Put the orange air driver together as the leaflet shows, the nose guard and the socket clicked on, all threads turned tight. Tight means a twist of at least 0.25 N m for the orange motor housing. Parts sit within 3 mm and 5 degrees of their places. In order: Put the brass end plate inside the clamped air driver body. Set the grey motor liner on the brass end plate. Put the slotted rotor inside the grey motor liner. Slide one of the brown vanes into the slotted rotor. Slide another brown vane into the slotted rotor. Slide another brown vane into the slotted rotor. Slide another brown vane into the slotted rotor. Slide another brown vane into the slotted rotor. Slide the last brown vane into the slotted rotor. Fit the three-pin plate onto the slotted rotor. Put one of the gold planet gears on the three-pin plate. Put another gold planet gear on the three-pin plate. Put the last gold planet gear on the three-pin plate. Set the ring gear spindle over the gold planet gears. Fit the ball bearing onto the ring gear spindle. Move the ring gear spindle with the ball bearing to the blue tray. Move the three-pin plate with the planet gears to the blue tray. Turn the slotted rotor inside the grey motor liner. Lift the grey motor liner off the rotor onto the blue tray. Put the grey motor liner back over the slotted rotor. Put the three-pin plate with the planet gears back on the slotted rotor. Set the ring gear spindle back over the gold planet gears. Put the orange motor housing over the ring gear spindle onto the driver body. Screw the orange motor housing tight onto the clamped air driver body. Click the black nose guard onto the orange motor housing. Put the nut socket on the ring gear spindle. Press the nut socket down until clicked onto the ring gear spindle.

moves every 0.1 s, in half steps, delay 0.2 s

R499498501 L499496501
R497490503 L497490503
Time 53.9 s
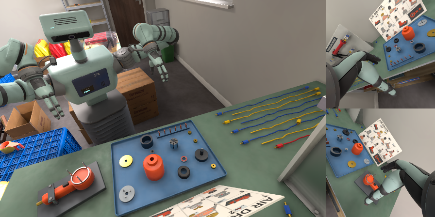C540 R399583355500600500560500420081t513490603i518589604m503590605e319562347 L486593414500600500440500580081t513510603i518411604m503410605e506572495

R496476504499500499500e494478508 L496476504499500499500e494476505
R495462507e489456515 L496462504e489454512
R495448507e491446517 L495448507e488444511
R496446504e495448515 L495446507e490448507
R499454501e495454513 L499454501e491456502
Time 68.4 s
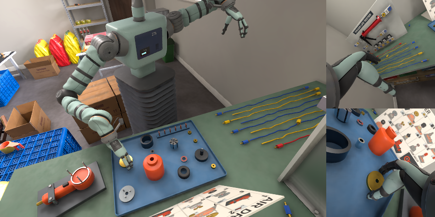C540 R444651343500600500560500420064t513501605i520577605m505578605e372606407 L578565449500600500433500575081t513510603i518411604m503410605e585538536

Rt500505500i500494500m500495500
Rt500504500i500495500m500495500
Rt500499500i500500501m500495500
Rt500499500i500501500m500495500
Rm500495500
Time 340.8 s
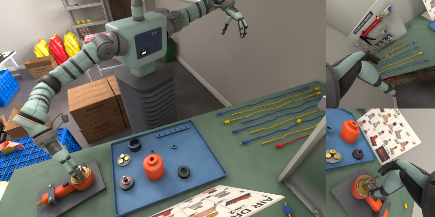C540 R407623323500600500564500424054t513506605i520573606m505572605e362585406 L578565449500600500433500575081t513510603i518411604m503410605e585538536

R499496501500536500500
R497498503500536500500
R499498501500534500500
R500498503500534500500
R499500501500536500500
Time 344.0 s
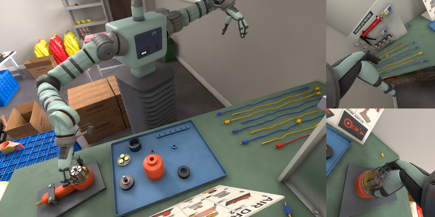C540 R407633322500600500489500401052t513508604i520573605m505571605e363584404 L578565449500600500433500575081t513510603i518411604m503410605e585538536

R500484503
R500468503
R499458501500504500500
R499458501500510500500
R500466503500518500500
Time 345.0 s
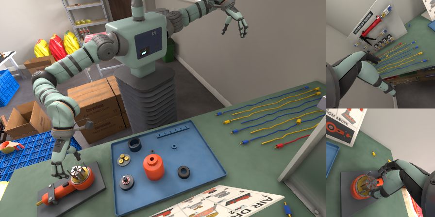C540 R407623322500600500466500406054t512506604i520573606m505572605e364578400 L578565449500600500433500575081t513510603i518411604m503410605e585538536

R503496500500534500500
R503498500500534500500
R501500501500534500500
R501502501500534500500
R501512501500528500500
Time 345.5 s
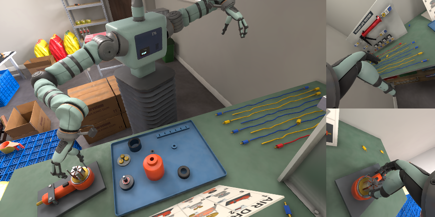C540 R408623321500600500437500422054t512506604i520573606m505572605e369576394 L578565449500600500433500575081t513510603i518411604m503410605e585538536

R500526503500518500500
R500536503500510500500
R500536503
R500526503
hold
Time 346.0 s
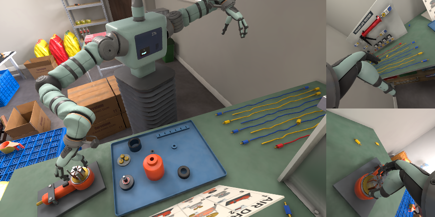C540 R408630321500600500423500436054t512506604i520573606m505572605e373579390 L578565449500600500433500575081t513510603i518411604m503410605e585538536

R500498503
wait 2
Rt500506500i500496500m500495500
Ri500490500
Rt500506500m500495500
Rt500505500i500495500m500495500
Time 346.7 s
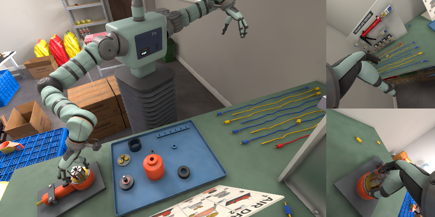C540 R408633321500600500424500436052t513507604i520572606m505572605e374581390 L578565449500600500433500575081t513510603i518411604m503410605e585538536

Rt500504500i500497500m500495500
Rt500500501m500499499
Rt500504500i500496499m500498499
Rt500501500i500500499m500499500
Rt500503499i500499499
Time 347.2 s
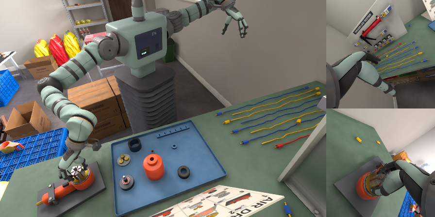C540 R408633321500600500424500436037t513514604i520563606m505564605e374581390 L578565449500600500433500575081t513510603i518411604m503410605e585538536

Rt500501500i500502501
Ri500501501
hold
hold
Rt500494500i500506500m500505500
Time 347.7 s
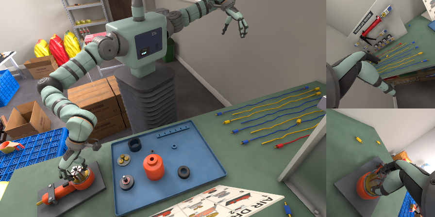C540 R408633321500600500424500436035t513516605i520563606m505563605e374581390 L578565449500600500433500575081t513510603i518411604m503410605e585538536

Rt500487500i500511500m500510500
Rt500488500m500510500
Rt500493500
Rt500499500
hold
R500482503
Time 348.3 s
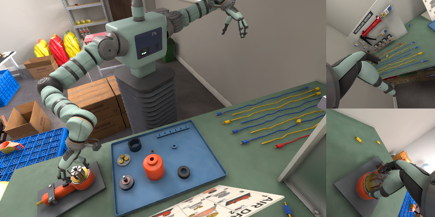C540 R408633321500600500424500436056t512504605i520573606m505573605e374581390 L578565449500600500433500575081t513510603i518411604m503410605e585538536

R500460503
R500446506
R498444510e494474500
R498456510e497482500
Re500490497
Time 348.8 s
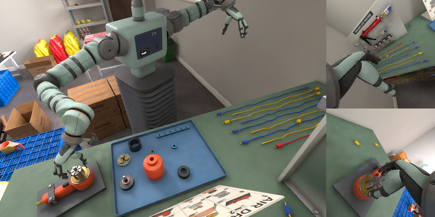C540 R408624322500600500424500436056t512505605i520573606m505574605e373577390 L578565449500600500433500575081t513510603i518411604m503410605e585538536

R500494503
hold
hold
hold
hold
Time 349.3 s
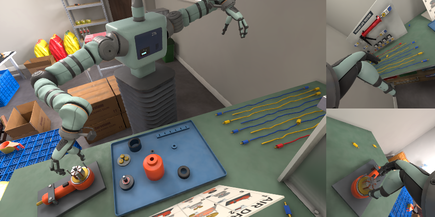C540 R408621322500600500424500436056t512505605i520573606m505574605e372574390 L578565448500600500433500575081t513510603i518411604m503410605e585538536

hold
hold
hold
R512484508500486500500t500494500i500507500m500506500
R526472514500472500500t500492500i500508500m500508500
R533474519499466501500
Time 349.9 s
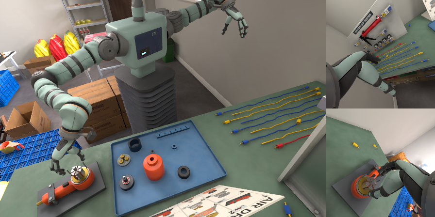C540 R408621323500600500424500436056t512505605i520573606m505574605e372574390 L578565449500600500433500575081t513510603i518411604m503410605e585538536

R537482520500464500500
R539488522500462500500
R537492523500462500500
R538494525500462500500
R537496526500462500500e495522510
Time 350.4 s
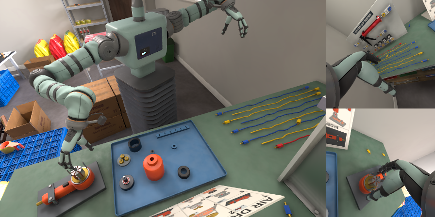C540 R417616327499600500447500415072t512497605i520581606m505581605e369573392 L578565449500600500433500575081t513510603i518411604m503410605e585538536

R535496527500464497500
R534496529500464497500
R534496529500462500500
R533498530500462500500
R531496531500462500500
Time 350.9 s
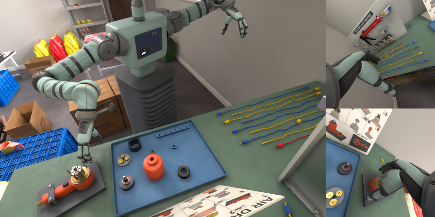C540 R428616333500600500481500402072t512497605i520581606m505581605e367577395 L578565449500600500433500575081t513510603i518411604m503410605e585538536

R531496531500464500500
R530498533501464499500
R528498534501462499500
R527498535500462500500
R526500538500462500500
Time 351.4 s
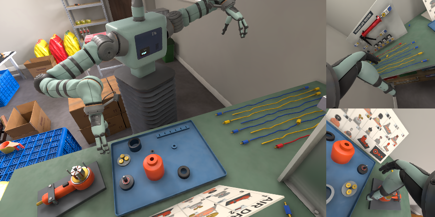C540 R437616342500600500517500401072t512497605i520581606m505581605e366581398 L578565449500600500433500575081t513510603i518411604m503410605e585538536

R525506537500462500500e499524511
R525510537500464500500
R522514536501464499500
R521522538501462499500
R518534535500462500500
